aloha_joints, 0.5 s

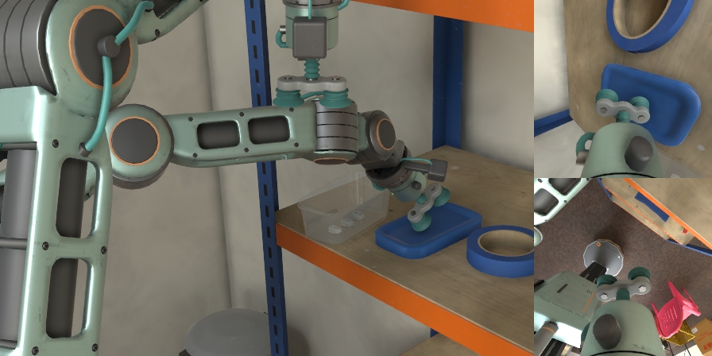R joints 163 -16 15 63 72 -104 81, 480 -97 334, 0 7 -100, 73 -68 -5, 40. L joints 111 -10 35 34 37 -28 62, 832 59 41, 63 -7 -77, -77 8 -64, 40. Torso joints 584. Camera -47 -740 606, 54 75 -39, 79 -61 -7
[1.931, -0.167, 0.616, 0.595, 0.640, -0.480, 1.089, 1.00, 2.842, -0.273, 0.263, 1.103, 1.261, -1.823, 1.416, 1.00, 0.584]

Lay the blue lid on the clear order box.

[2.005, -0.100, 0.693, 0.820, 0.663, -0.346, 1.124, 1.00, 2.843, -0.273, 0.264, 1.104, 1.262, -1.823, 1.415, 1.00, 0.584]
